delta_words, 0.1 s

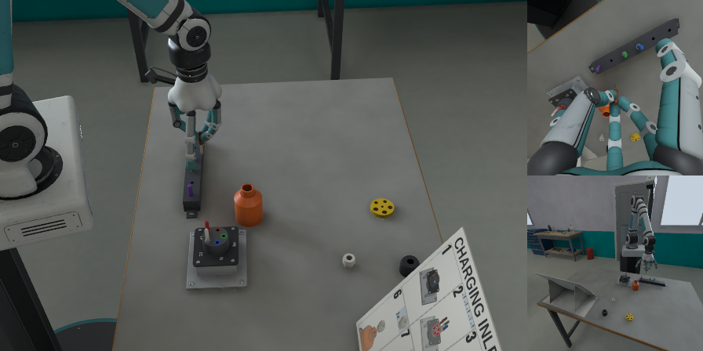R -158 856 1041, 0 100 1, 98 0 19, 4, tips 0 -10 146, 89 -29 145, 7 8 146, -6 8 146, -90 -29 145. Base. Camera 1035, -2 69 73, 100 3 0

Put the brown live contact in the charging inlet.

R right 13 up 6 near 58 tipnear 1 cw 13 close 2t500520486i501500500m489485488r511485488l500500500 B500500500
